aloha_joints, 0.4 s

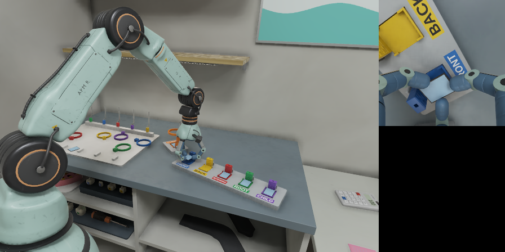R joints 25 27 98 3 49 -129, 429 -217 34, -6 0 -100, -20 98 1, 30, tips 0 -25 133, 17 10 132, -20 12 133. Torso joints 236. Base. Camera -365 -470 487, 89 28 -35, 31 -95 4
[0.440, 0.477, 1.714, 0.061, 0.855, -2.248, 0.21, 0.000, -0.025, 0.133, 0.017, 0.010, 0.132, -0.020, 0.012, 0.133, 0.236, 0.000, 0.000, 0.000]

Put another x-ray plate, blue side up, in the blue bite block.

[0.439, 0.490, 1.709, 0.058, 0.841, -2.246, 0.10, 0.000, -0.021, 0.131, 0.015, 0.008, 0.131, -0.017, 0.008, 0.130, 0.236, 0.000, 0.000, 0.000]
